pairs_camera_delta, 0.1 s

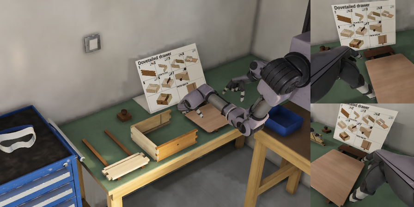R 427 -43 2205, -28 93 25, -69 -37 62, 71, tips 15 -12 123, 26 105 125, 5 43 74, -11 40 66, -27 38 60. L 194 39 2076, 39 56 73, 66 38 -65, 71, tips 15 12 123, 26 -105 125, 5 -44 74, -11 -40 66, -27 -38 59. Base. Camera 1281, 1 -83 -55

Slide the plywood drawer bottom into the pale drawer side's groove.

R: position x=+2 y=-9 z=+13 rotation rx=-2.8 ry=+6.3 rz=+7.7 grip=+1 thumb thumb_x=+0 thumb_y=+0 thumb_z=+1 index index_x=+0 index_y=+0 index_z=+0 middle middle_x=+0 middle_y=+0 middle_z=+1 ring ring_x=+0 ring_y=+0 ring_z=+0 little little_x=+0 little_y=+1 little_z=+1 | L: position x=+1 y=+0 z=+1 rotation rx=-0.1 ry=+0.0 rz=+0.0 grip=-1 thumb thumb_x=+0 thumb_y=-1 thumb_z=+0 index index_x=+0 index_y=+0 index_z=+0 middle middle_x=+0 middle_y=+0 middle_z=+0 ring ring_x=+0 ring_y=+0 ring_z=+0 little little_x=+0 little_y=+0 little_z=+1
